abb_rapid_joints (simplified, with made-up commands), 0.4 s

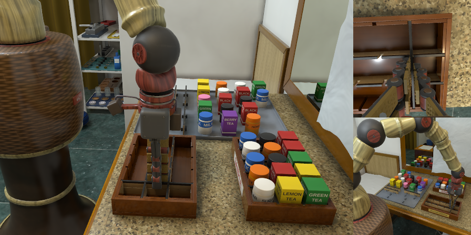R joints 36 39 31 76 0 34 -41, 547 -369 52, 0 0 -100, 10 -100 0, 3. Torso joints 266. Base. Camera 658 -889 459, -12 89 -44, 99 15 2
MoveAbsJ [35.5,38.8,30.8,76.2,-0.3,34.0,-40.8], v10, fine, tool0;
g_MoveTo 2.8;
Set_torso [266.3];
Set_base [0.0,0.0,0.0];

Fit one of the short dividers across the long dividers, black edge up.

MoveAbsJ [35.6,39.0,30.8,76.1,-0.2,34.1,-40.9], v10, fine, tool0;
g_MoveTo 14.8;
Set_base [-0.1,0.1,0.0];
